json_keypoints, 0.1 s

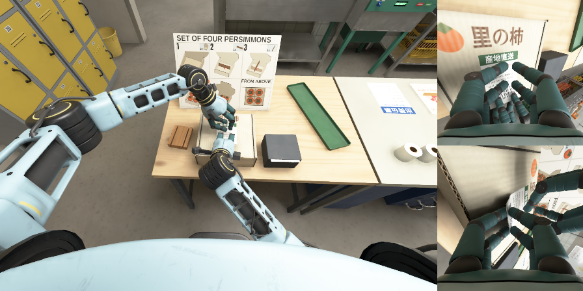R 452 -13 102, 77 -11 -63, 63 -8 77, 0, tips 19 -8 130, 19 4 131, -19 6 131, -19 -6 131. L 524 -16 115, -2 -47 -88, -1 -88 47, 5, tips 19 10 131, 19 -10 131, -19 -10 131, -19 10 131. Base. Camera 122 3 635, 51 2 -86, 3 -100 0
{"right": {"points": [360.4, 0.5, 178.2, 446.2, -12.0, 94.6, 458.7, -13.6, 110.1], "thumb": [18.7, -8.2, 130.4], "index": [18.6, 4.4, 130.8], "middle": [-18.6, 6.4, 130.8], "ring": [-18.6, -6.3, 130.7]}, "left": {"points": [525.7, 41.0, 221.1, 523.7, -26.6, 121.3, 523.9, -4.9, 109.6], "thumb": [18.6, 10.4, 131.3], "index": [18.6, -10.4, 130.9], "middle": [-18.6, -10.2, 131.0], "ring": [-18.6, 9.9, 131.5]}, "base": [0.0, 0.0, 0.000]}

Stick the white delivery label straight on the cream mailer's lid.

{"right": {"points": [359.3, 0.7, 178.4, 444.9, -11.9, 94.7, 457.5, -13.4, 110.1], "thumb": [18.7, -4.0, 129.0], "index": [18.6, -2.6, 127.6], "middle": [-18.6, -1.7, 126.9], "ring": [-18.6, 0.9, 127.3]}, "left": {"points": [524.5, 33.7, 206.4, 523.2, -34.1, 106.6, 523.4, -12.7, 95.1], "thumb": [18.4, 10.1, 131.3], "index": [18.6, -10.9, 130.9], "middle": [-18.6, -11.0, 131.0], "ring": [-18.6, 10.3, 131.3]}}
